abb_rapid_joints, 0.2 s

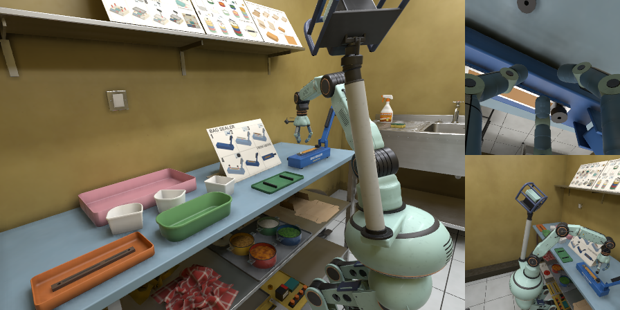R joints 34 21 76 7 74 60, 446 -289 123, 0 1 -100, -9 -100 -1, 37, tips 0 -26 147, 23 13 146, -23 13 147. Torso joints 146. Base. Camera -315 979 435, 71 -65 -25, -69 -73 -7
MoveAbsJ [34.3,20.6,76.2,7.0,73.9,59.6], vmax, fine, tool0;
g_MoveTo 36.5;
Set_thumb [0.0,-25.9,146.5];
Set_index [22.8,13.2,146.3];
Set_middle [-22.8,13.5,146.7];
Set_torso [146.2];
Set_base [0.0,0.0,0.0];

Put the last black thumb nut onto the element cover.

MoveAbsJ [30.8,22.3,74.8,6.3,73.3,41.9], vmax, fine, tool0;
g_MoveTo 36.8;
Set_thumb [0.0,-26.2,146.6];
Set_index [23.2,12.8,146.3];
Set_middle [-22.9,13.5,146.6];
Set_base [0.0,0.2,0.0];
